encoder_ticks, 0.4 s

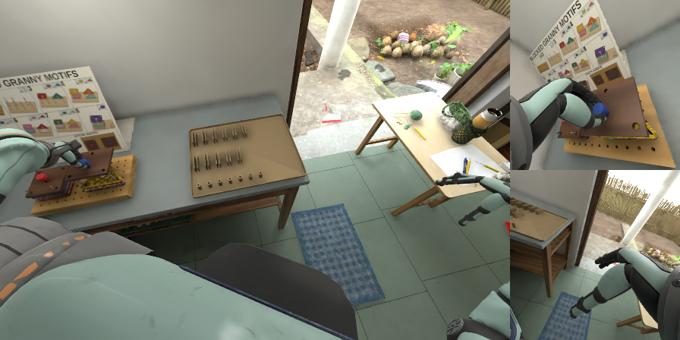R joints 20 22 32 108 110 -138 42, 421 -337 175, -15 40 -91, 94 34 0, 81, tips 13 -10 103, 18 89 104, 3 90 105. L joints -42 55 40 115 63 -78 81, 226 634 145, 7 -3 -100, -48 -88 -1, 16, tips 12 -26 104, 18 -56 105, 4 -54 105. Torso joints 284. Base. Head 20 54. Camera 102 26 617, 48 20 -85, 34 -94 -3
2270,2299,2411,3278,3300,481,2528,81,13,-10,103,18,89,104,3,90,105,1570,2675,2504,3360,2761,1161,2971,16,12,-26,104,18,-56,105,4,-54,105,284,0,0,2048,2274,2662

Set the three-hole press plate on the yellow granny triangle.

2270,2299,2411,3278,3300,481,2528,81,13,-10,103,18,89,104,3,90,105,1574,2653,2500,3359,2747,1182,2970,2,13,-38,100,17,-46,103,3,-50,104,284,0,0,2048,2274,2662
